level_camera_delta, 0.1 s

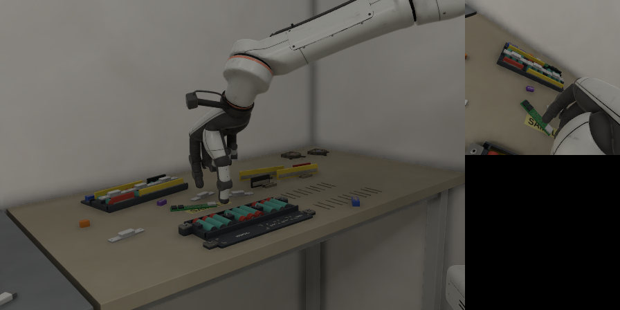R -56 273 961, -2 100 3, -49 -3 87, 63, tips 21 8 177, 21 123 178, 9 62 105, -14 57 94, -30 55 84. Base. Camera 1149, -1 21 98, 100 3 0

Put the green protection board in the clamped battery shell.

R477500544504517502486t500510500i500489497m500500500r500500499l500500500 B500500500
